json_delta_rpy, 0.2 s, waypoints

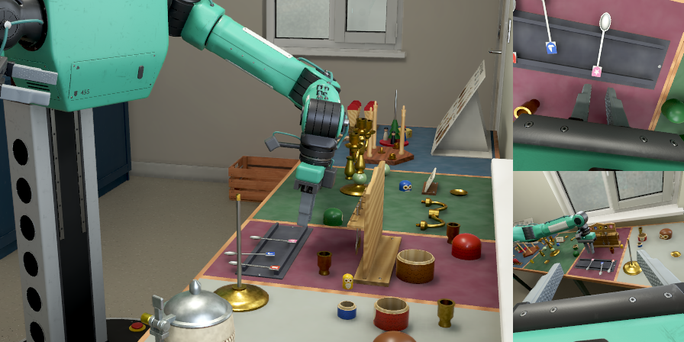R 369 -326 364, 62 76 -23, 75 -65 -12, 110. L 582 111 66, -14 -7 -99, -42 91 0, 22. Camera 1446 -1033 566, -63 73 -27, 76 65 -1

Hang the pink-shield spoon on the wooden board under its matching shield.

{"right": {"position": {"x": 0.0, "y": 0.1, "z": 0.0}}, "left": {"position": {"x": -4.5, "y": -8.6, "z": -1.3}, "rotation": {"roll": -3.4, "pitch": 7.7, "yaw": -0.7}}}
